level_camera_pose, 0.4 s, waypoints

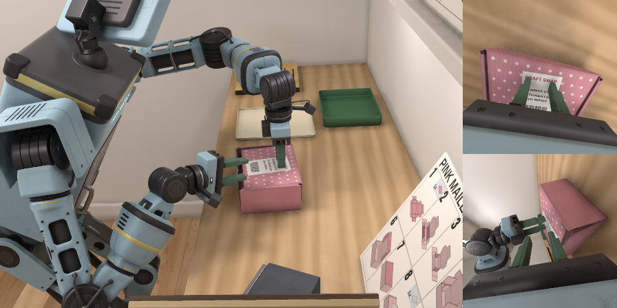R -29 642 1086, 79 21 57, -17 98 -11, 34. L 75 676 1181, 0 100 0, 1 0 -100, 36. Base. Camera 764, -4 48 88, 100 8 0
R493661522579521557483598489034 L519669545500600500501500400036 B500500500

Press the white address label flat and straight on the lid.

R494657512580524555480597487040 L512666545500600501501501400036
